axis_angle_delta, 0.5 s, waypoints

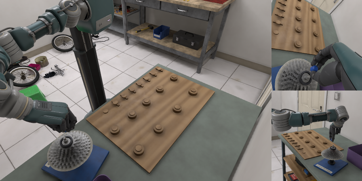R 428 -572 201, 2 1 -100, 59 81 2, 8, tips 15 35 124, 24 59 125, 6 58 125, -10 42 56, -22 42 51. Base. Camera 815 -719 653, -42 61 -67, 84 55 -4

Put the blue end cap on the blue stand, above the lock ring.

position: -0.1 -1.5 -1.5; rotation: -0.88 0.47 -0.02 0.6; gripper: 0.0; thumb: 0.1 1.3 -0.4; index: -0.1 -0.6 -0.2; middle: 0.0 -0.7 -0.3; ring: 0.0 0.0 0.0; little: 0.1 -0.1 0.1
base: 0.0 0.0 0.0
